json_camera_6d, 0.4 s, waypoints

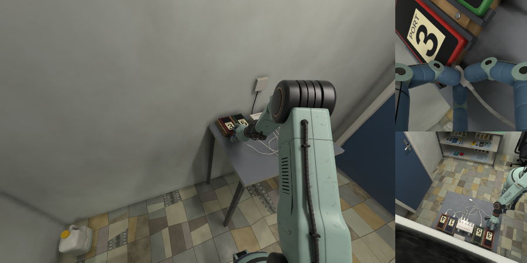R 229 17 940, -22 10 97, 23 97 -4, 8, tips 0 -9 129, 12 6 131, -12 5 132. Base. Camera 713, 0 -71 -70
{"arm": {"position": [0.229, 0.017, 0.940], "rotation": [0.948, -0.214, 0.236, 0.230, 0.972, -0.044], "gripper": 0.008, "thumb": [0.000, -0.009, 0.129], "index": [0.012, 0.006, 0.131], "middle": [-0.012, 0.005, 0.132]}, "base": [0.000, 0.000, 0.000]}

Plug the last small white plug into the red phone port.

{"arm": {"position": [0.230, 0.015, 0.940], "rotation": [0.947, -0.219, 0.235, 0.253, 0.959, -0.124], "gripper": 0.000, "thumb": [0.000, -0.008, 0.129], "index": [0.001, 0.003, 0.124], "middle": [-0.001, 0.003, 0.124]}, "base": [0.000, 0.000, 0.000]}
